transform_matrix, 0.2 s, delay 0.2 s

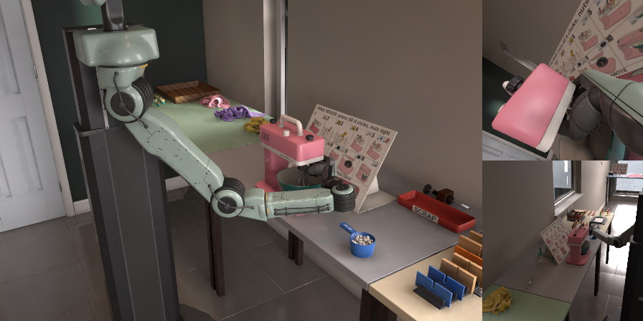R 151 556 956, -95 -31 3, -32 95 -3, 9, tips 22 36 129, 23 77 131, 8 52 89, -13 49 79. Base. Camera 1275 -300 1549, -81 44 -39, 49 87 -3
matrix: 0.019 -0.315 -0.949 0.151 0.038 0.949 -0.314 0.556 0.999 -0.030 0.030 0.956; gripper: 0.009; thumb: 0.022 0.036 0.129; index: 0.023 0.077 0.131; middle: 0.008 0.052 0.089; ring: -0.013 0.049 0.079
base: 0.000 0.000 0.000

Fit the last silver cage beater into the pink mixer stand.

matrix: 0.019 -0.315 -0.949 0.170 0.039 0.949 -0.314 0.563 0.999 -0.031 0.030 0.956; thumb: 0.022 0.037 0.129; index: 0.023 0.076 0.131; ring: -0.013 0.048 0.080
